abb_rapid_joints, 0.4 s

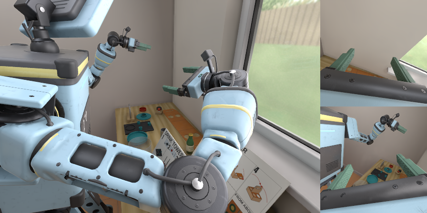R joints 81 35 -57 88 -28 73 -90, 415 -45 497, -44 89 -7, 81 43 40, 110. L joints 23 69 34 122 -115 74 31, 430 499 569, 96 2 -28, 7 -98 18, 92. Torso joints 515. Base. Camera 192 -586 641, 26 88 -40, 96 -29 -1
T_ROB_R: MoveAbsJ [80.9,34.6,-57.2,88.1,-27.6,73.0,-89.8], vmax, fine, tool0;
T_ROB_R: g_MoveTo 110.0;
T_ROB_L: MoveAbsJ [23.1,68.7,33.7,122.2,-115.4,74.4,31.2], vmax, fine, tool0;
T_ROB_L: g_MoveTo 92.0;
Set_torso [514.9];
Set_base [0.0,0.0,0.0];

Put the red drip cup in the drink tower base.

T_ROB_L: MoveAbsJ [13.4,61.3,36.2,123.1,-126.2,81.4,33.4], vmax, fine, tool0;
Set_base [-0.2,-0.1,0.0];
